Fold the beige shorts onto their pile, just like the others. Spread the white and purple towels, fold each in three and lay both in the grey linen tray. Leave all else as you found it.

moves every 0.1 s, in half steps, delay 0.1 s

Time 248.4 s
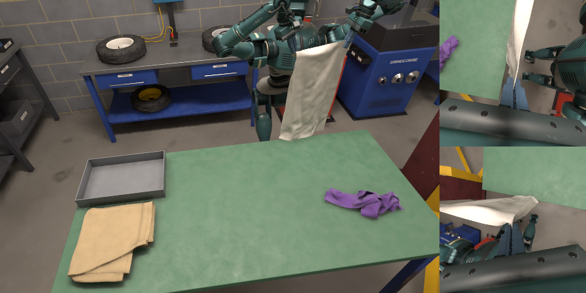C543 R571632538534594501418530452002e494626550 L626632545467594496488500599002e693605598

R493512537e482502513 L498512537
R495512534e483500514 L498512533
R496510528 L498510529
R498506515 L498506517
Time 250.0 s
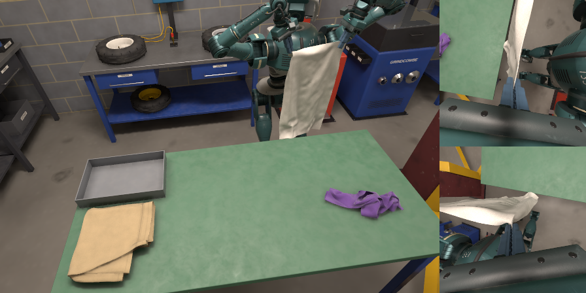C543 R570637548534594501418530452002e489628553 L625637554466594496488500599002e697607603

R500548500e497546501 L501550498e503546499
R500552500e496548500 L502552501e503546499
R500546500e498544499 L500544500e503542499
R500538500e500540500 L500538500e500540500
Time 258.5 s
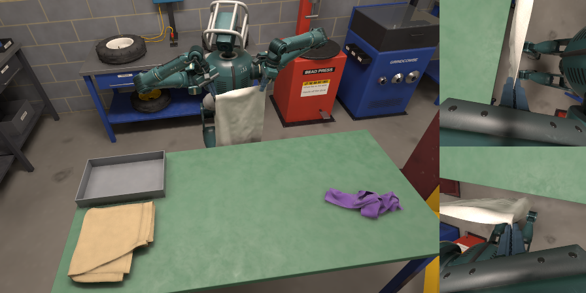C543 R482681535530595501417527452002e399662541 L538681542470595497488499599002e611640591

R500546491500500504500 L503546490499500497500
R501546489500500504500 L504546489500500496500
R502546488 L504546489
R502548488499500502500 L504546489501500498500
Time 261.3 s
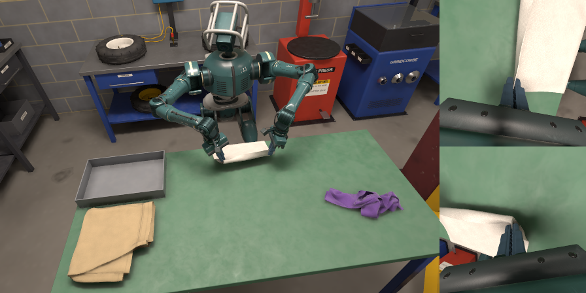C543 R488735479526597501416523452002e415686526 L545735486474597497488500599002e595667553

R505508457 L506508455
R505508457 L505506457
R504506459e534498489 L503506461
R504504463e534492489 L504506463
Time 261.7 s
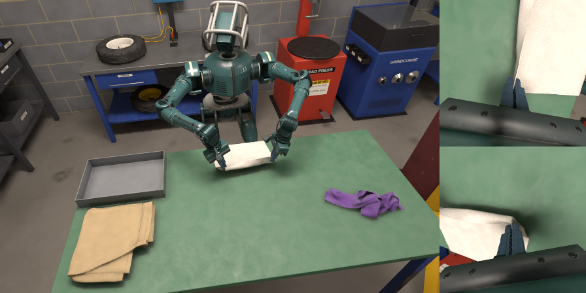C543 R490736469526597501416523452002e422688523 L547736476474596497488500599002e588673548

R505502466 L505504466
R504504468500500500500 L505504466
R503504470 L502502467
R503502474 L501502473
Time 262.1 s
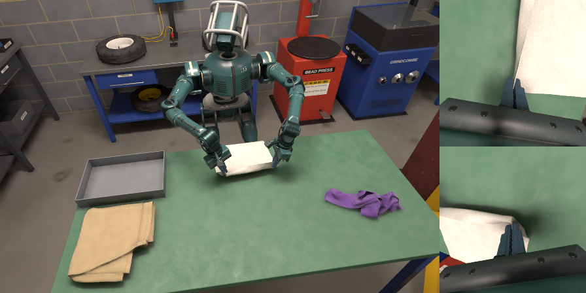C543 R490737462526597501416523452002e429687521 L548737469474596497488500599002e579678544

R502500485
L502500496
hold
hold
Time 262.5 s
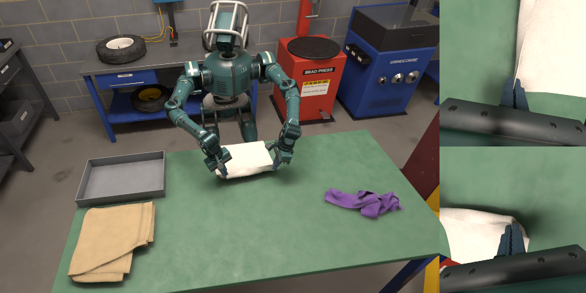C543 R491737459526597501416523452002e433688520 L548737466474597497488500599002e573681542

hold
hold
hold
hold
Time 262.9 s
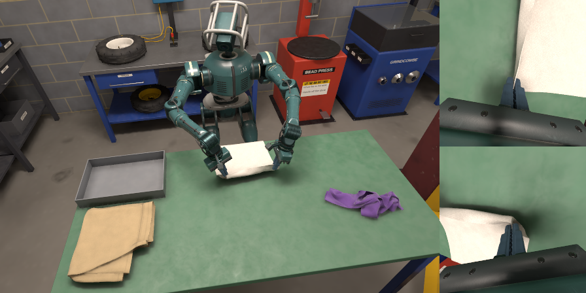C543 R491737459526597501416523452002e433688520 L548737466474597497488500599002e573681542

hold
B504500500
B514499500
B529498500
R500504496 B543497500
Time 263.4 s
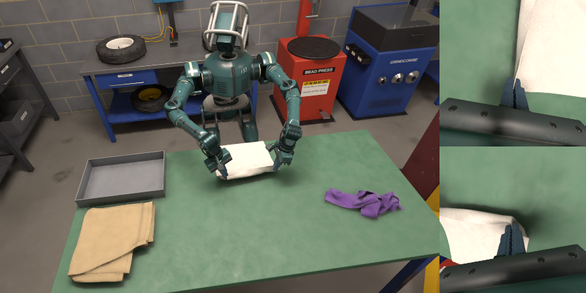C543 R491737455526597500416523452002e433688518 L548737462474597496488501599002e573681540

B552497501
L499502497502500501500 B556497501
L500500500 B556497500
B552496500
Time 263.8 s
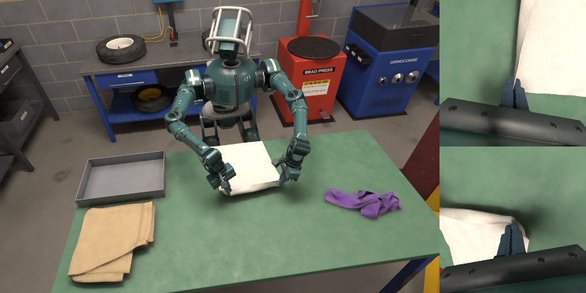C543 R495737432526597501416523452002e436688496 L551737439474596497488500599002e575681519

B543497500
B531498501
B515499500
hold
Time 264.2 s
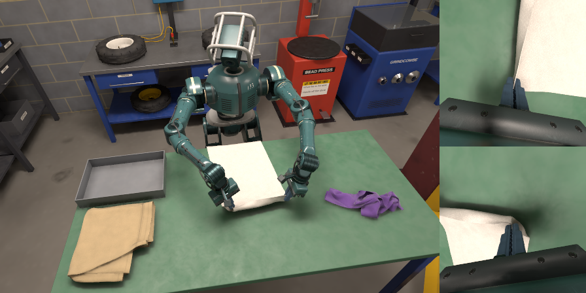C543 R497738415526597501416523452002e439688477 L554738422474596497488499599002e578681499

hold
hold
hold
hold
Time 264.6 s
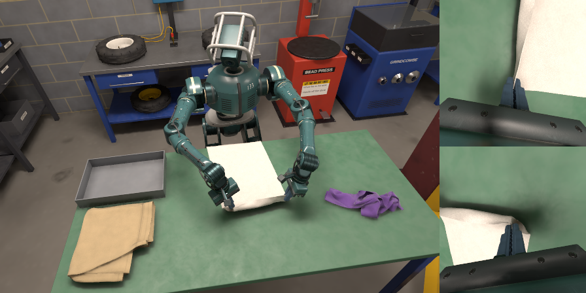C543 R496737415526597501416523452002e439688477 L554737422474596497488500599002e578681499

hold
hold
R501502494497502501500 L501502494496500498500
R502504488493504501500 L503504486493500496500
R502508483490504501500 L506508481489500496500
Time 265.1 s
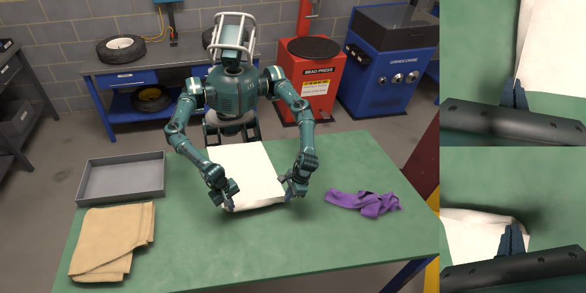C543 R497737414526597499415522452002e439688476 L554738421475597495488502599002e578681498

R503512479489506503500 L505512478485500494500
R505514478487506502500 L507512474485500494500
R504514477486506504500 L508514473485500494500
R503516474485506503500 L507518472483500493500
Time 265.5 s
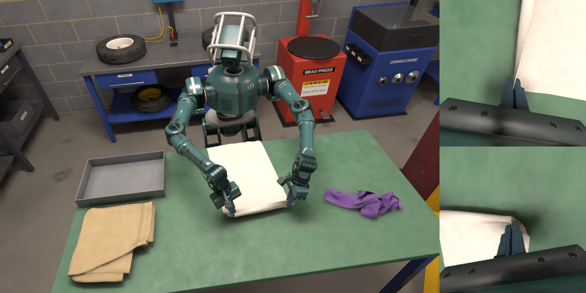C543 R497740410524597490413517454002e440688476 L555740416479597485488512599002e578682498

R506518473484504500500 L508520473482500495500
R504520477485502498500 L507520474483500498500
R503520479485500498500 L507520474485500498500
R502518480487500499500 L505518478488500498500
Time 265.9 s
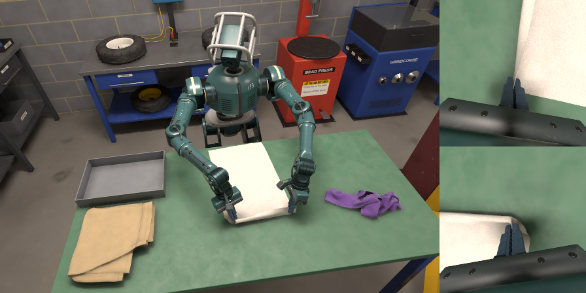C543 R499744405524595479412512454002e440690476 L557745411482595474489525596002e579683499

R502514483489500499500 L505516482488500498500
R502508492 L504510489
R501504498497500501500
hold
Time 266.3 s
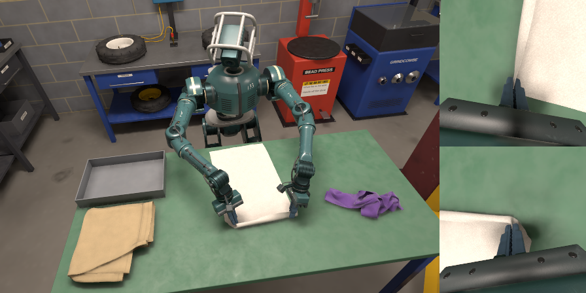C543 R499746402525593473412510454002e439692476 L558747407483593467489531594002e580685499

R498500499
R498500499500500500523 L502502501500500500516
L502498501
L501496503
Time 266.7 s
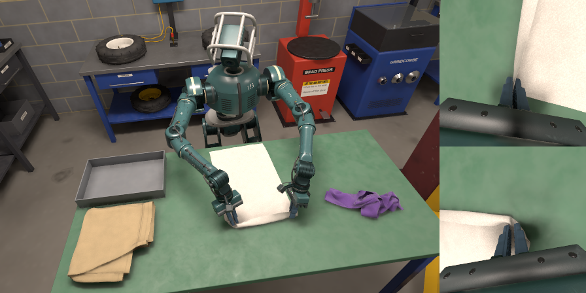C543 R499747402524593472412509454012e439692476 L558747407483593467489531594008e580685499

L501494503
hold
hold
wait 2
R502500496 L499500497
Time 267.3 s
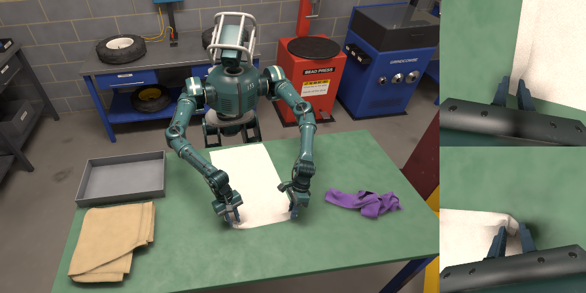C543 R499747402524593472412509453025e439692476 L558746408483593467489531594018e581685499

R503500490496500500500 L499500493498500499500
R502500488 L500500491496500500500
R501500487494500499500 L500498491494500499500
R501500487494500499500 L500498491494500499500
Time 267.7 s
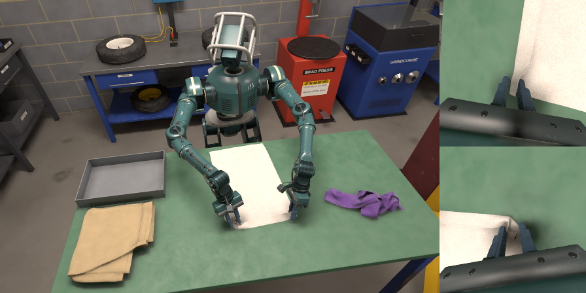C543 R499747401524592471412508453025e440692476 L558746407483593466489532594018e580685499

R499500486494500499500 L501498489494500499500
R502500485494500499500 L501500489494498499500
R503500486491502500500 L501500489494500499500
R502500485491502500500 L501500489494500499500
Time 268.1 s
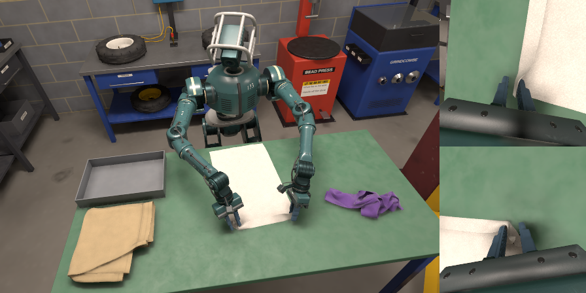C543 R499747398525591467412507453025e441693476 L558746405484591462489536592018e580685499

R501500482492500498500 L501500489493500501500
R502500483492500498500 L501500489493500501500
R503500486491500500500 L502498488494500499500
R503500486491500500500 L502498488492500498500
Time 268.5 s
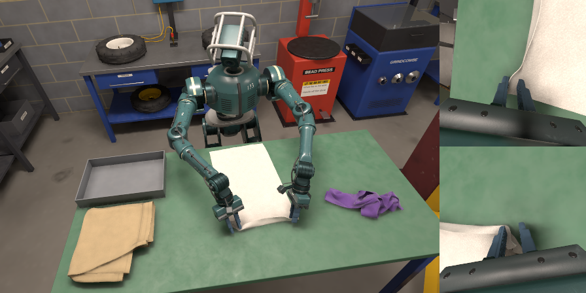C543 R500746394526588460412505453025e441694476 L558746402484589457489542590018e581686499

R502500485491500500500e503496499 L501500489492500498500
R502500485491500500500 L502500488494500499500
R502498485489500499500 L501500489493500501500
R502502485489500499500 L501500489493500501500
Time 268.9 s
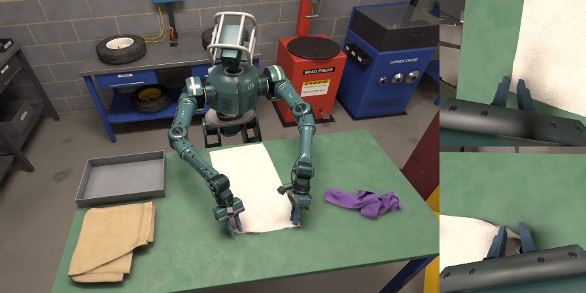C543 R500746390526585454412502453025e442694476 L559746400485587453490546588018e580686498

R502500485489500499500 L504500489494500499500
R503500486490500497500 L500500488492500498500
R501500487490500497500 L501500489492500498500
R500498488491500500500 L503498490494500499500
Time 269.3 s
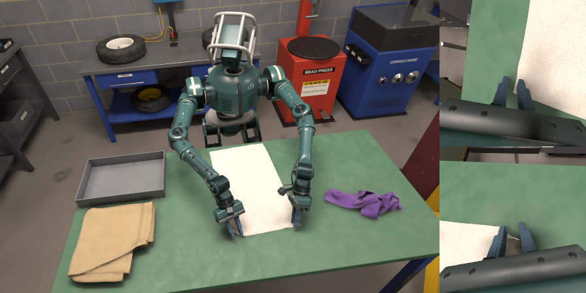C543 R501746387527581448412499453025e441695476 L559746397486584448490551585018e580687499

R501494489493500501500 L502494492496500500500
R503482490496500500500 L499484493496500500500
R501472489 L501476494
R501468494498500499500 L500472496
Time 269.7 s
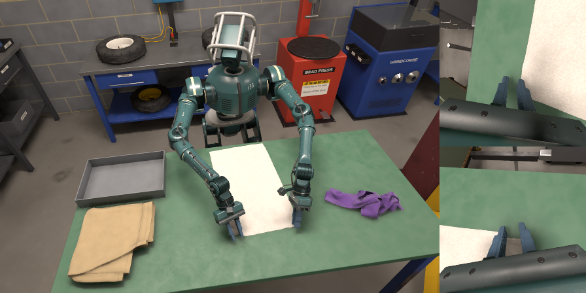C543 R501745385528578444412497453025e442695476 L559744395486582444490555583018e580686499

R499472497500500500500 L499472497
R497474501504500500500 L499474502502500501500
R500474504506500501500 L500476504504500500503
R501478507506500501500 L501478507506500501500
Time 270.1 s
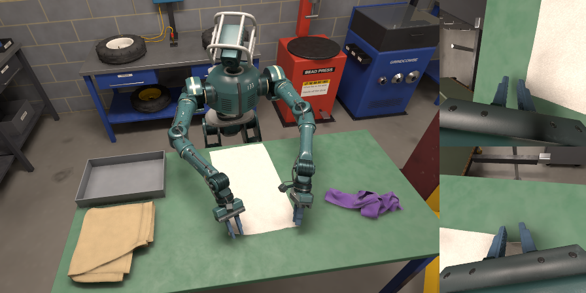C543 R501738384528578445412498453025e442692476 L559738395486582444490555583018e580684499

R500480509507500499500 L500478509506500501500
R499478511509500500500 L503480511506500501500
R498478512508500502500 L503482511506500501500
R497482514506500501500 L502482513506500501500
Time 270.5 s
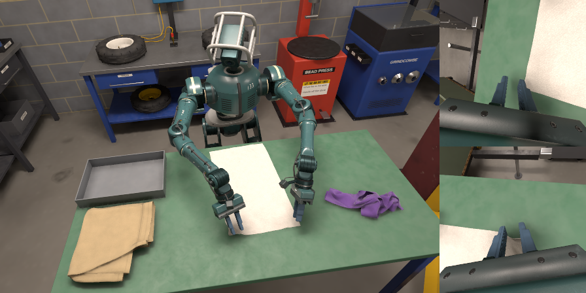C543 R501733386527581449412500453025e443689476 L559734397485584448490551586021e580681499

R497484514506500501500 L501482514504500500503
R496482516506500501500 L500482516504500500500
R498484517506500501500 L502484517506500501500
R498486517506500501500e491484504 L503484515504500500500
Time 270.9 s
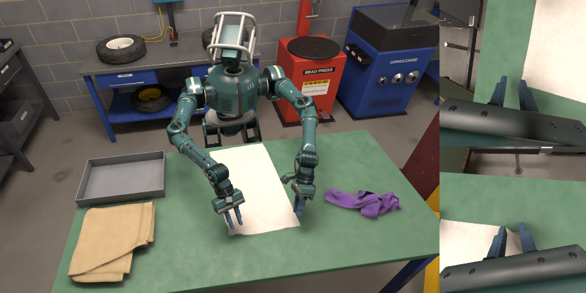C543 R500729389527584453412501453025e442687476 L560730400485586452490547587024e582678500

R499486518504500500500e489480503 L502488517504500500500
R497486519504500500500e487486502 L502488517504500500500
R495488518504500500500 L501486514504500500500
R498492517504500500500 L500490516504500500500
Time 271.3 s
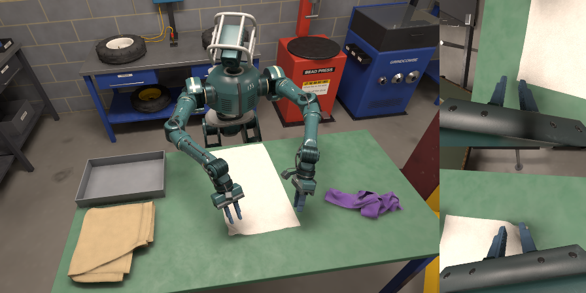C543 R500726393526586456412503453025e439683477 L560726403485588455489544589024e585674501

R499492513504500500500 L501492514
R500494509
L501498503
hold
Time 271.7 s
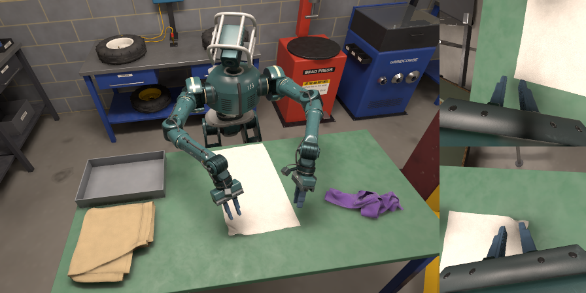C543 R499725396526587458412504453025e437682477 L561725406485589456489543590024e588672503

hold
R498498504501506498500 L500500500501504498500
R498498508504514497500 L501498503502508496500
R497496510505518496500 L503498504500510496500
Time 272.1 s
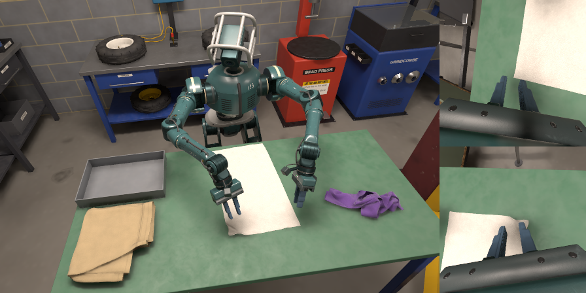C543 R499724397525587458410505456025e437682477 L561725406485589457491542590024e587672503

R498494512504518493500 L504498505500510496503
R495494513504520493500 L504496505500510496500
R495494513506522494500 L504496505501512494500
R497494514506524494500 L506496506501512494500
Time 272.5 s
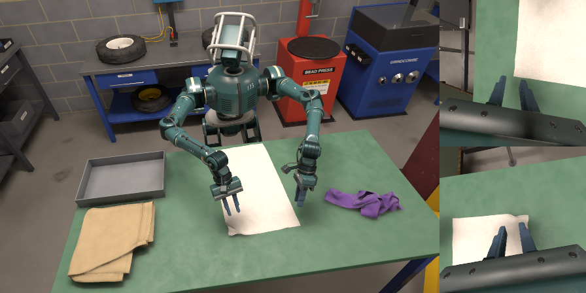C543 R498723399524587457406510468025e435681478 L561724407484589458499542591027e588672503

R497494514506526494503 L503496506501512494500
R496492516506526494500 L503496506499514493500
R495492518507526492500 L506496506499516493500
R495492518505528491500 L508494507501516494500
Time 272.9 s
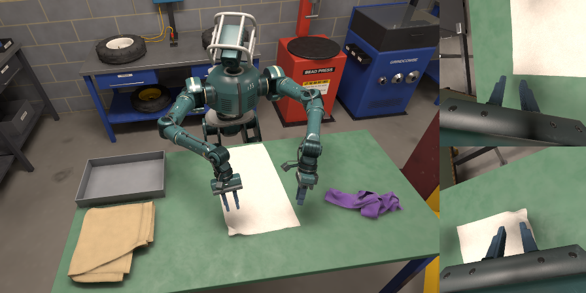C543 R497722403519588457402516489028e433680478 L562723409485591460512542590027e588671503

R495492518505530491500 L506494506501516494500
R494492519507530492500e494486503 L505496507500516491500e499490502
R494492519508530490500e494486503 L508496507500516491500
R494490519508532490500e493486505 L507494508500516491500
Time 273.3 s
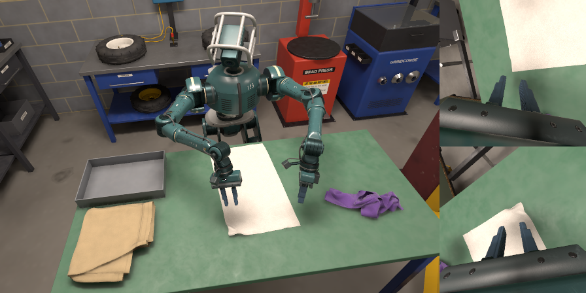C543 R496720406516589457403522509028e431678479 L564722410485591462523540589027e589670504

R496492520508532490500e497494501 L507496508502516492500
R496492520508532490500e497496501 L508496507502518492500
R495492522508534490503e496492503 L508494507500518491500
R495490522508534490500e495488504 L507494508500518491500
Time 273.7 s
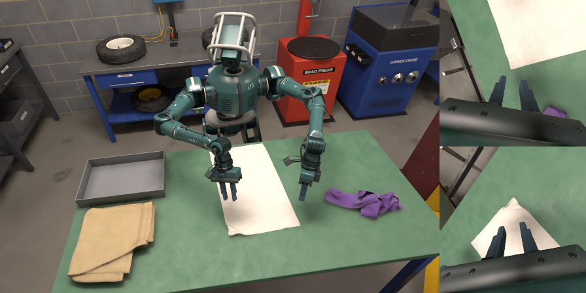C543 R495718411511590458412528537028e429676480 L565721412487593465539537584027e589669504

R495490522508534490500 L507494508500518491503
R494492524508536490500 L507494508500520491500
R494492524509536489500 L507494508500520491500
R495490522509536489500 L507494508501518489500
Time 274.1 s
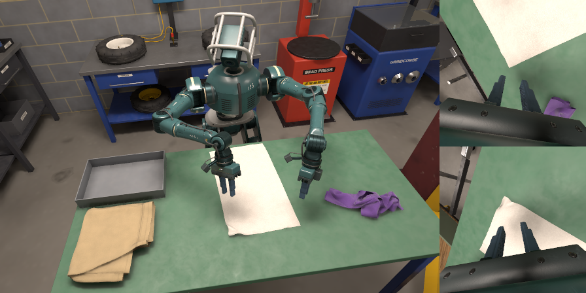C543 R494716416507592461427532561031e428674481 L567720413488594467553534577030e590669505

R495490522508536490500 L507494508503518490500
R495490522508534490500 L508494507502520492500
R494490524509534489500 L508494507500520491500
R495492525509536489500 L508494507500518491500
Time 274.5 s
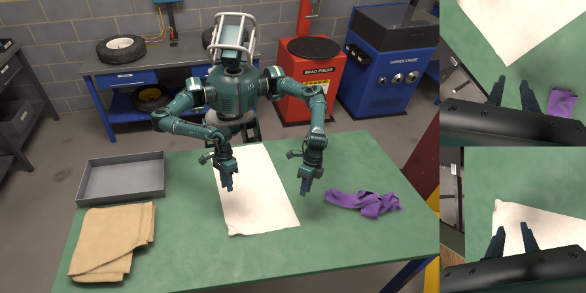C543 R492714421505593464449533579031e427673481 L569718415490595470566529569030e590668505

R495492525508536490503e499490502 L509494509500518491500
R496492523509534491500e498488504 L509496509500518491500
R495490522508534490500e495490504 L509496509501518489500
R493492521508534490500 L508494507501518489500
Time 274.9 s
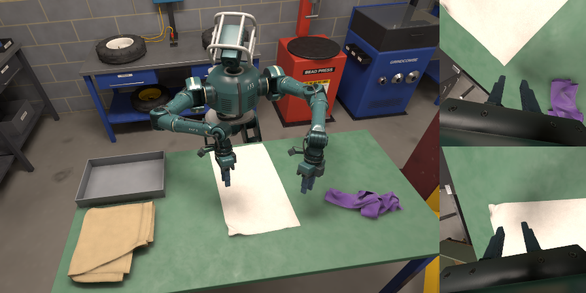C543 R491712427503595469475531592034e426671482 L570717417493595471577524559030e592667506

R495492522508534490500 L506492506500518491503
R496490523508534490500 L505494507502518492500
R496490523508534490500 L507496508502518492500
R497492521508532490500 L508496507500518491500
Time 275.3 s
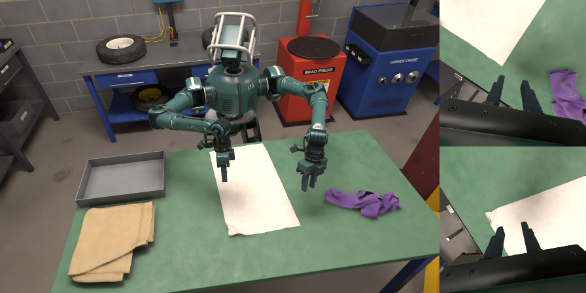C543 R490710432502596473502527596034e425670483 L572716419495596473586517548033e592666506

R496492520508530490500 L508494507500516491500
R496492520508530490500 L506494506501516494500
R496492520507530492500 L506496506501516494500
R497492519507528492500e493490505 L508496507499516493500
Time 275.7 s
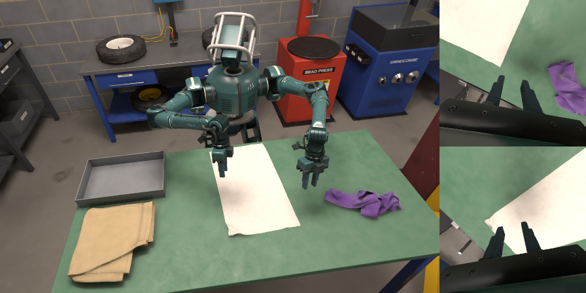C543 R489709436503597477524521595034e423670484 L573715420497596474592513538033e593665507

R498492517507528492503 L508494507500514491500
R498494517505526491500 L506494506502514492500
R498494517505524491500 L504496505501514494500
R498494517506524494500 L504496505500512496500
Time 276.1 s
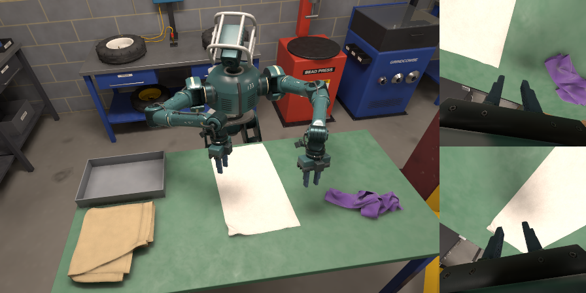C543 R489707440505598481547515587037e421669485 L575714421500597475596507526033e594664508

R498492515506522494500 L504496505500512496500
R498494512506520494500 L504498505501512494500
R498496512505520496500 L504498505501510494500
R498496512503518495500 L504498505500510496500
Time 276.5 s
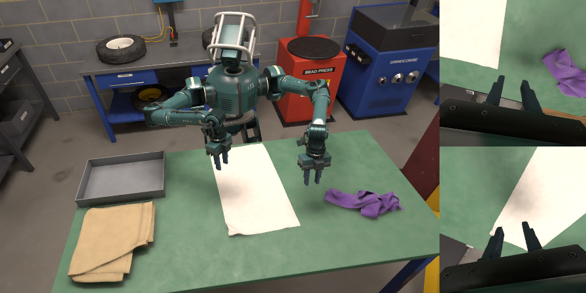C543 R488705443507598484561509579037e419669485 L576713422502597475599502517033e595663508

R499494511503516495500 L505498503500508496500
hold
R499500502 L500498500500502500500
hold
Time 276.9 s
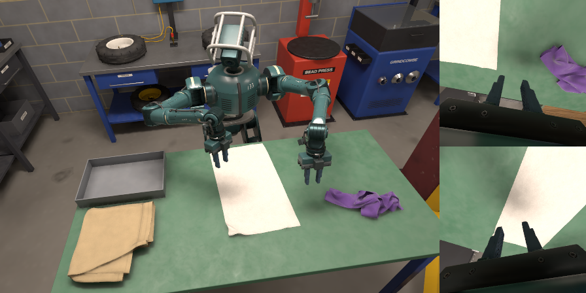C543 R488705445508598484568506573037e418668486 L576712423503597475599500512033e595662509

hold
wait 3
B500503500
B500507500
B500510500
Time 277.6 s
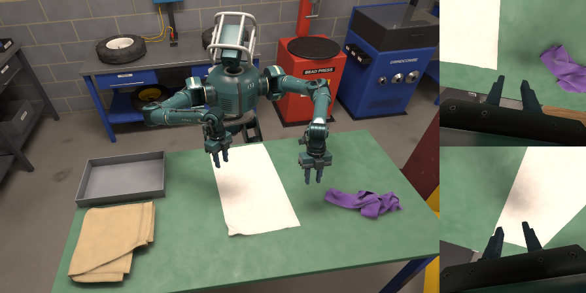C543 R488705445508598485568506573037e418668486 L577712423503597475599500512033e596662509

B501513500
B501516500
B501520500
B501523501
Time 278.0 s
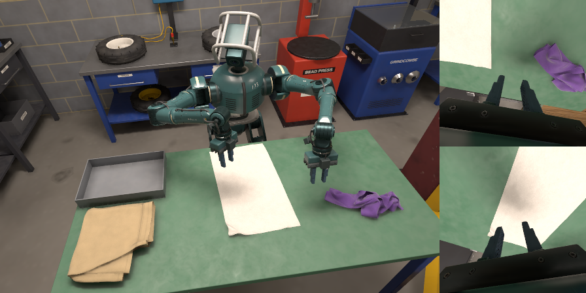C543 R495705446508599485568506573037e424668487 L583712424503597475599500512033e601662510

B501525501
B502527500
B502529500
B502532500
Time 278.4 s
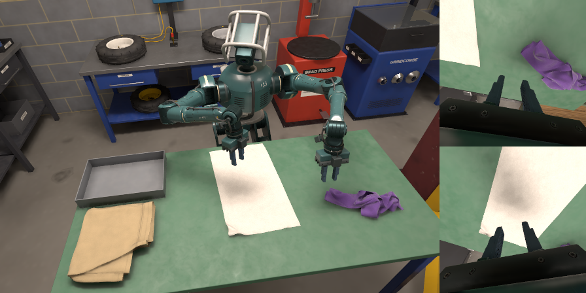C543 R506705447508598485568506573037e435668488 L595712425503597475599500512033e612662511

B502534500
B502535500
B502536501
B502538501
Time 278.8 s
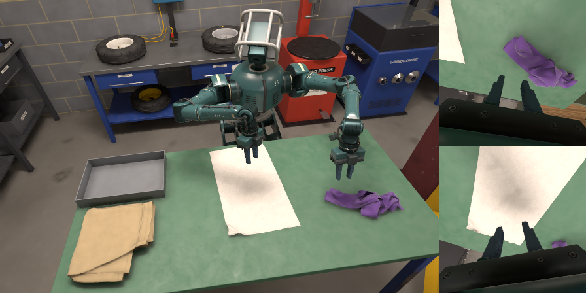C543 R521705449508598485568506573037e449668490 L610712427503597475599500512033e627662513

B502538500
B502539500
R500500500 B502539501
B502538501
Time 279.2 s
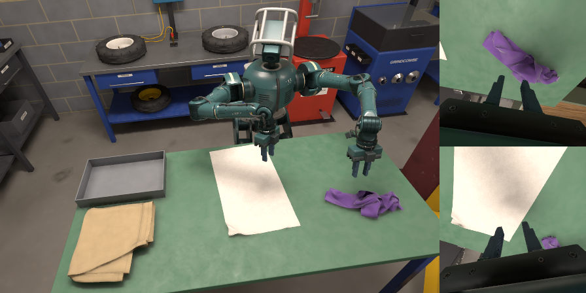C543 R538705452508598485568506573037e466668492 L627712430503597475599500512033e643662516

B502538500
B502538500
B502536500
B502535501
